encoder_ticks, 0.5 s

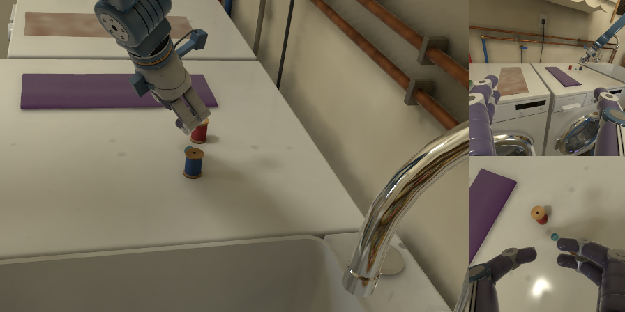R joints 129 45 98 51 5 11, 602 -439 935, 52 1 -85, -24 -96 -16, 24, tips 0 -21 130, 12 20 131, -12 20 131. L joints 102 41 62 70 -92 -51, 610 337 1040, 40 -92 -6, -92 -40 5, 126, tips 0 75 145, 12 -74 147, -12 -74 147. Torso joints 817. Camera -51 -865 1371, 75 37 -54, 51 -85 12
3514,2559,3165,2629,2106,2172,24,0,-21,130,12,20,131,-12,20,131,3204,2515,2756,2846,1001,1467,126,0,75,145,12,-74,147,-12,-74,147,817

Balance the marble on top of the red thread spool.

3478,2535,3096,2463,1999,2162,24,0,-21,130,12,20,131,-12,20,131,3202,2515,2754,2847,1001,1467,126,0,75,145,12,-74,147,-12,-74,147,817
